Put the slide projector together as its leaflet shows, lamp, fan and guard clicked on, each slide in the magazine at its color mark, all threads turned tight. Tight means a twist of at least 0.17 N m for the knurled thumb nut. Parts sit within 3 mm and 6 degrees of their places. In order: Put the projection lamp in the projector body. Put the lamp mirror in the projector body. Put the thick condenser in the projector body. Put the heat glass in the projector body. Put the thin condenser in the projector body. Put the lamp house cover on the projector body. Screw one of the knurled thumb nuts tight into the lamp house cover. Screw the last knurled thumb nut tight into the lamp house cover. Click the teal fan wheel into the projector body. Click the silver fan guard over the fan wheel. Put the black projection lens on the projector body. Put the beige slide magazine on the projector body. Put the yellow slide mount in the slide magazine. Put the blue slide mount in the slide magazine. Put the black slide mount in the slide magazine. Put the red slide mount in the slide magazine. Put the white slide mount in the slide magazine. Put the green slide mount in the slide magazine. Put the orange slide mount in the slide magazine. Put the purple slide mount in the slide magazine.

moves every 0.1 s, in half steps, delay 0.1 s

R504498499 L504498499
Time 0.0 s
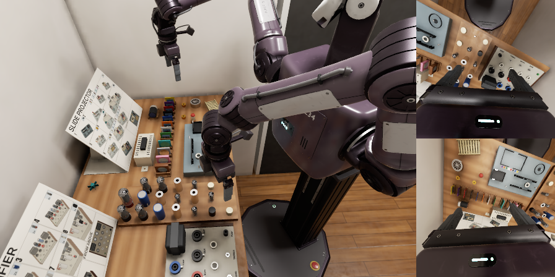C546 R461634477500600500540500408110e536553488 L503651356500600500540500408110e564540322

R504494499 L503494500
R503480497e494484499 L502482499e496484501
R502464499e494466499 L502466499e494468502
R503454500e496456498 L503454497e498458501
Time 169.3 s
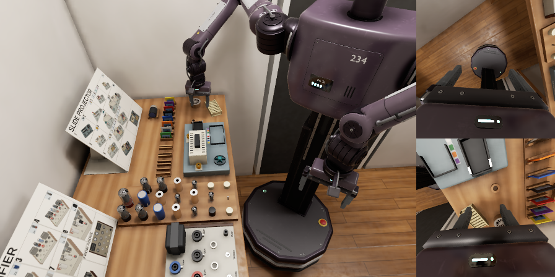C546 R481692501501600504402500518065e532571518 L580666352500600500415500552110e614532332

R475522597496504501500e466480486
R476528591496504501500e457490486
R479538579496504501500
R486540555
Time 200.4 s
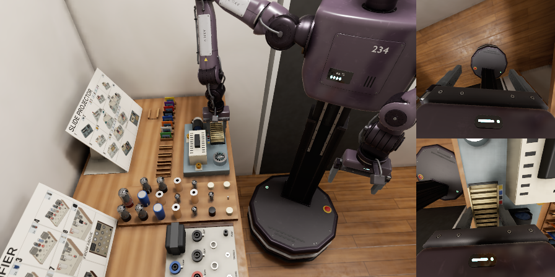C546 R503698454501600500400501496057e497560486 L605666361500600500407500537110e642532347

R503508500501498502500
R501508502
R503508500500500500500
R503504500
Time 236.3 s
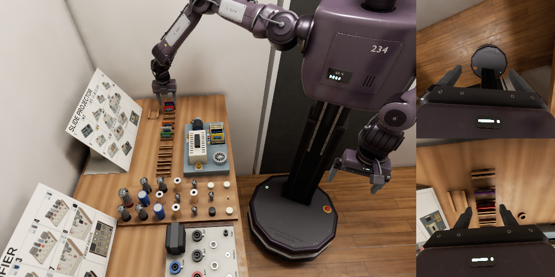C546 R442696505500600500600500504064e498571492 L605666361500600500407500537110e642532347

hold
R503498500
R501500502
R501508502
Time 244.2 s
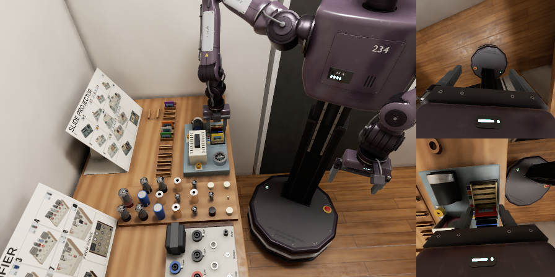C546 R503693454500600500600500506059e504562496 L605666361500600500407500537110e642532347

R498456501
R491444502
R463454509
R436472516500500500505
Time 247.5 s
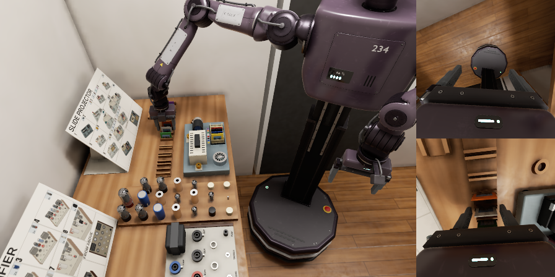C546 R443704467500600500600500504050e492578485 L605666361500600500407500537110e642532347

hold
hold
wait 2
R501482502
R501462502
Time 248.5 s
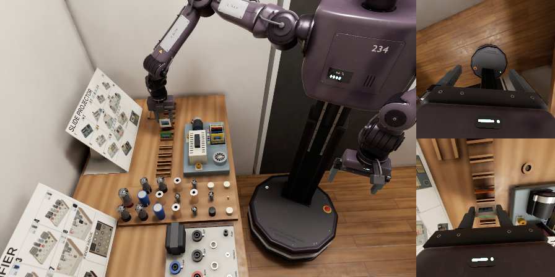C546 R445687467500600500600500504049e498567491 L605666361500600500407500537110e642532347

R571456489e536462532
R596474485
R607486483
R610492483
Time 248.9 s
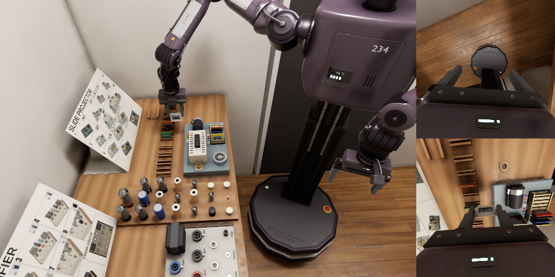C546 R467680463499600500600501504049e507558498 L605666361500600500407500537110e642532347

R609494482500498500500
R609494482
R607498483e525486515
R604504483
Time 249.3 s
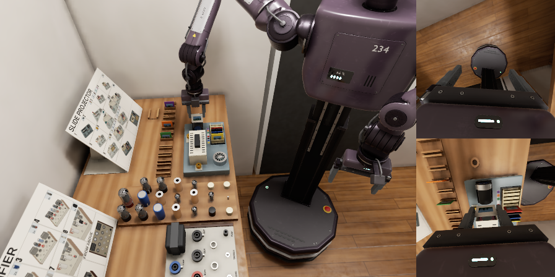C546 R490680459499600500600501505049e514553502 L605666361500600500407500537110e642532347

R591518485
R572534491
R542538494
R514534499
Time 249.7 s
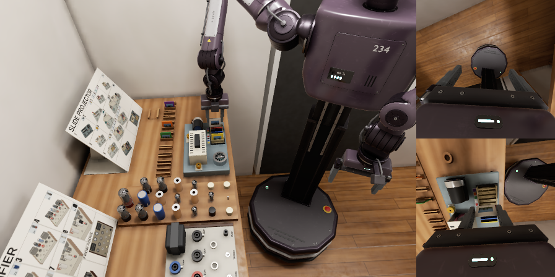C546 R503686457499600500600501505049e511555500 L605666361500600500407500537110e641532347

R504520502
R501504502
hold
hold
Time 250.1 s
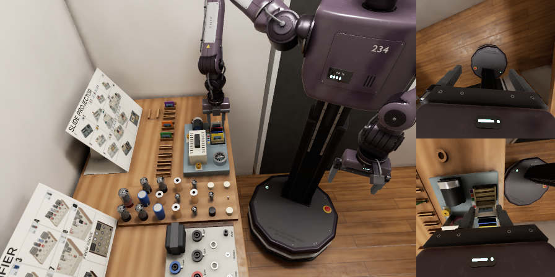C546 R503688457500600500600500505049e509557500 L605666361500600500407500537110e642532347

hold
R503500500
R503502500
R503504500
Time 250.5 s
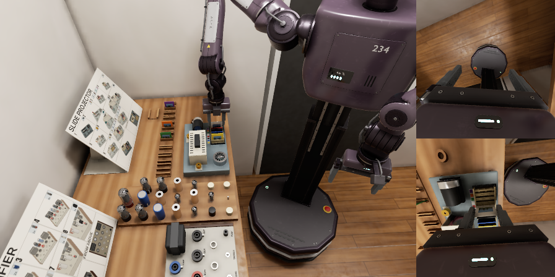C546 R503689457500600500600500505049e509557500 L605666361500600500407500537110e642532347

R504508502
R504508502
R503508500
R503510500
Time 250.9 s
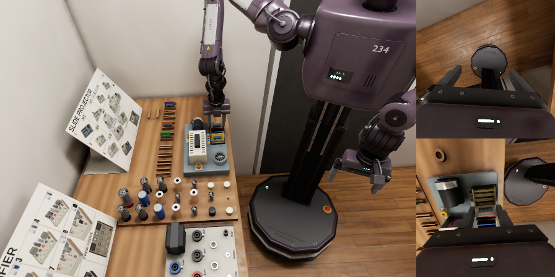C546 R503691457500600500600500505049e508558499 L605666361500600500407500537110e642532347

R501510502
R501508502
R503508500
R503508500
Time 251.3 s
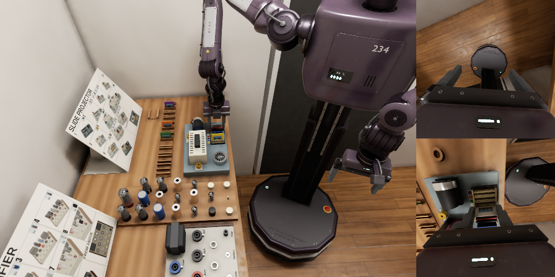C546 R503693457500600500600500505049e506560498 L605666361500600500407500537110e642532347

R503508500
hold
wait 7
R501498502500500500510
hold
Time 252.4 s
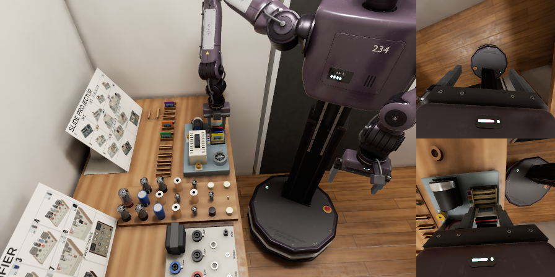C546 R503694457500600500600500505049e505561497 L605666361500600500407500537110e642532347

hold
hold
hold
hold
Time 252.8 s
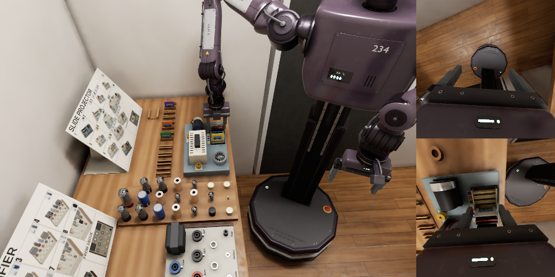C546 R503694457500600500600500505059e505561497 L605666361500600500407500537110e642532347

hold
R504484502
R503468500
R494452502
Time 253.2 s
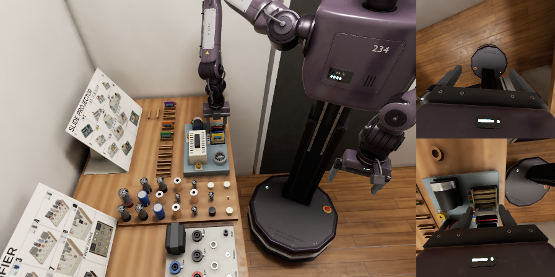C546 R503692457500600500600500505059e507558499 L605666361501600500407500537110e642532347

R480444501
R449458500
R417480503500500500505
R400498504
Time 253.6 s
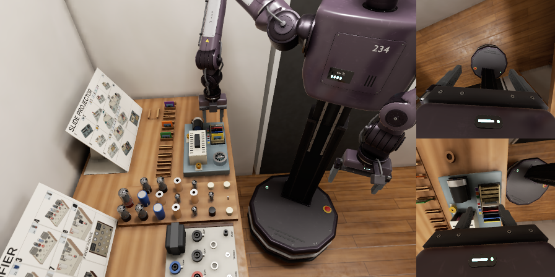C546 R495682457500600500600500505059e511554500 L605666361500600500407500536110e641532347

R396510502
R396514502
R397512503
R399512502
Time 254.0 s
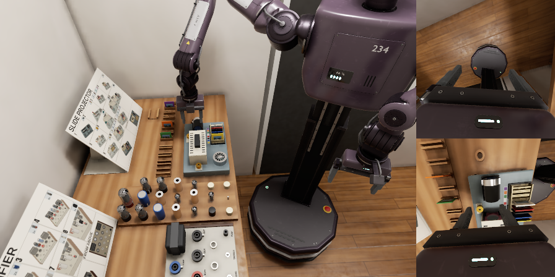C546 R468685457500600500600500505064e504561496 L605666361501600500407500537110e642532347

R402516502
R407528503
R420538503
R450536502
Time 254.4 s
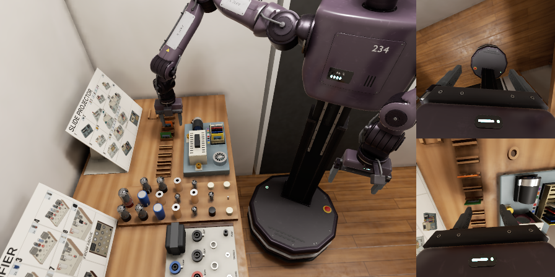C546 R447692458500600500600500505064e495572488 L605666361500600500407500537110e642532347

R480530501
R498516501
hold
hold
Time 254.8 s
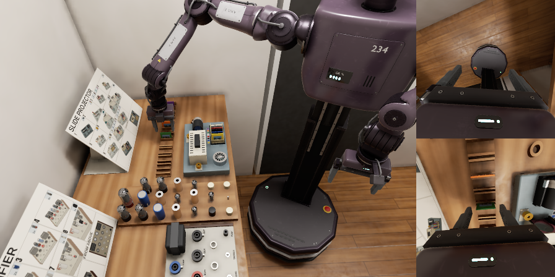C546 R444696458500600500600500505064e493575486 L605666361500600500407500537110e642532347

hold
R500508500500502500500
R499516498
R502524499
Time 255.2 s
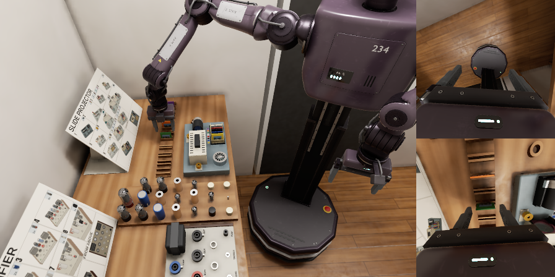C546 R444698458500600500600500504064e493577485 L605666361500600500407500536110e642532347

R503526500
R504524502
R503516503
R503508500
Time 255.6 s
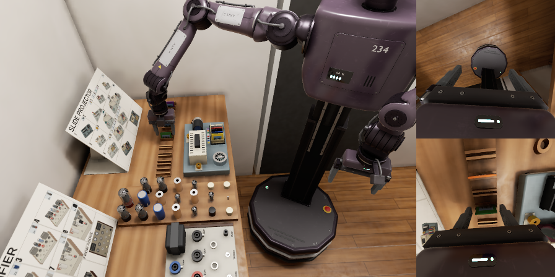C546 R444703458500600500600500504064e491580483 L605666361500600500407500537110e642532347

hold
hold
R501498502500500500474
hold
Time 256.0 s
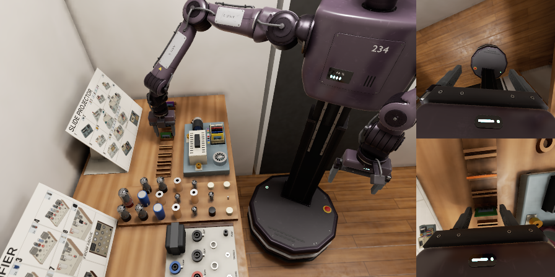C546 R444704458500600500600500504064e491580483 L605666361500600500407500537110e642532347

R503498500
hold
hold
hold
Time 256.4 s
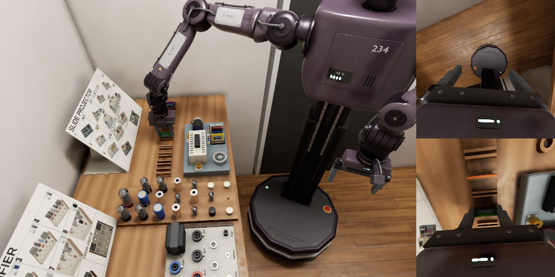C546 R444704458500600500600500504049e491580483 L605666361500600500407500537110e642532347

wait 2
R503482500
R503462500
R503436503
R508418501e521462529
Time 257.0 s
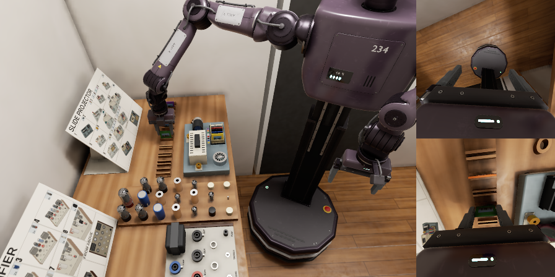C546 R444699457500600500600500504049e493575485 L605666361501600500407500537110e642532347

R527420501e528458534
R552436504e533460538
R581456504e539456538
R601472504e542456536
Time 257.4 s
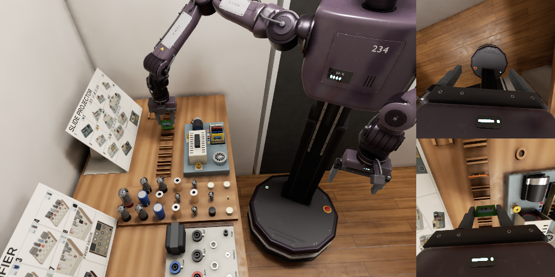C546 R451683458499600500600501504049e501565494 L605666361500600500407500537110e642532347

R607482506e541458529
R609486504
R610488506499498498500
R609490504
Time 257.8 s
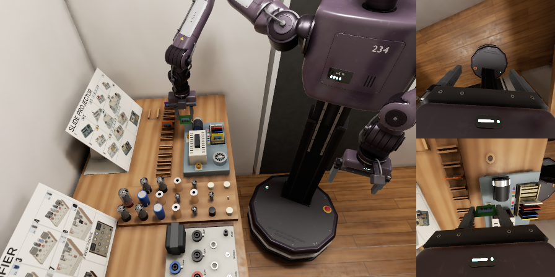C546 R475679459500600500600500504049e511556501 L605666361501600500407500537110e642532347

R609494504
R605502505
R583522505
R557542503
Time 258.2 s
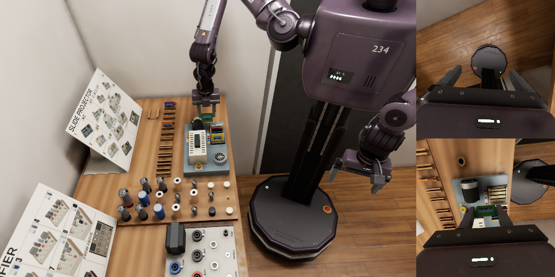C546 R498679460500600500600500505049e516551503 L605666361500600500407500537110e642532347

R527544501e473530496
R507536502
R501518502
R504504502
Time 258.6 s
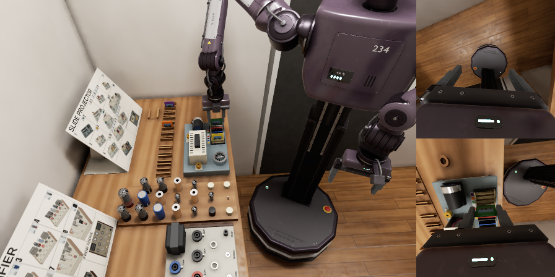C546 R502689460500600500600500505049e512556502 L605666361501600500407500537110e641532347

hold
hold
hold
hold
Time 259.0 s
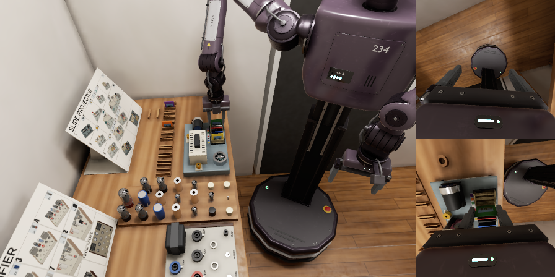C546 R503688460500600500600500505049e512556501 L605666361500600500407500537110e642532347

R503502500
R504504499
R503508500
R501510502
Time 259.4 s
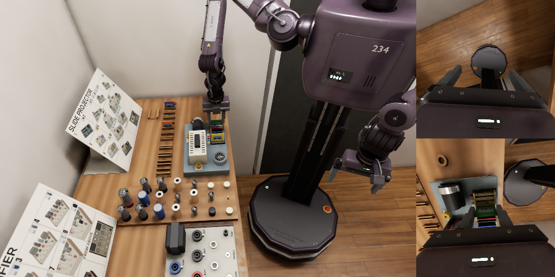C546 R503690460500600500600500505049e511557501 L605666361500600500407500537110e642532347

R501510502
R504508502
R504508502
R503510500
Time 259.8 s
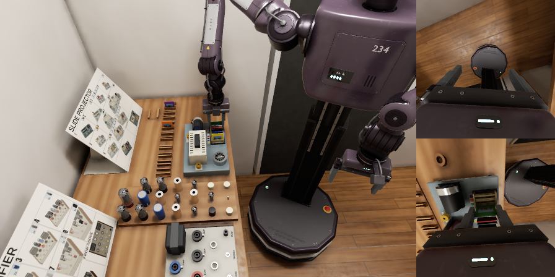C546 R503692460500600500600500505049e509559500 L605666361500600500407500537110e642532347

R503510500
R503508500
R501508502
hold
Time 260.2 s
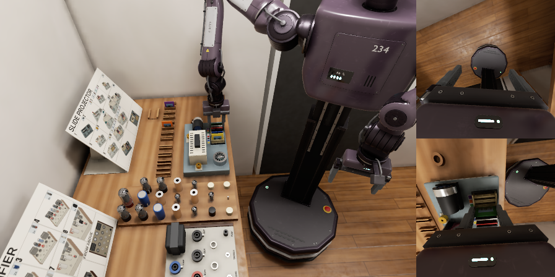C546 R503694460500600500600500505049e507560499 L605666361500600500407500537110e642532347

R503500500
hold
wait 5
R503498500500500500510
hold
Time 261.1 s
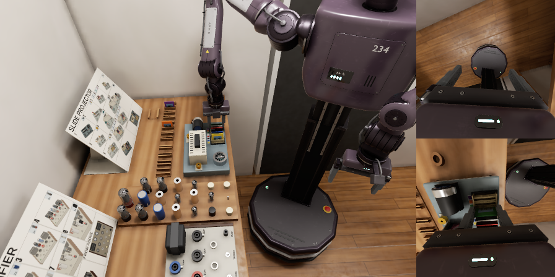C546 R503695460500600500600500505049e507560499 L605666361500600500407500537110e642532347

hold
hold
hold
hold
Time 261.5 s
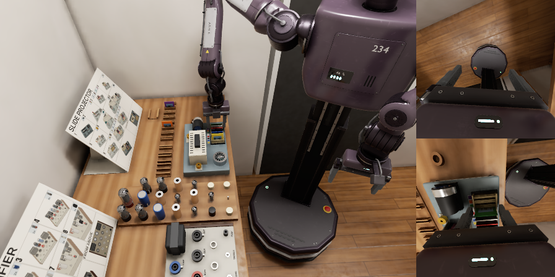C546 R503695460500600500600500505059e507560499 L605666361500600500407500537110e642532347

hold
R503486503
R501472502
R500454503
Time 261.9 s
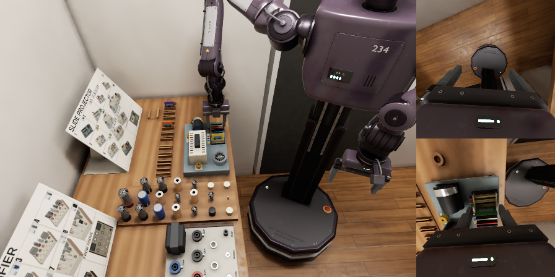C546 R503692460500600500600500505059e509558500 L605666361500600500407500537110e642532347

R491444505
R463454512
R435474519500500500505
R416492524
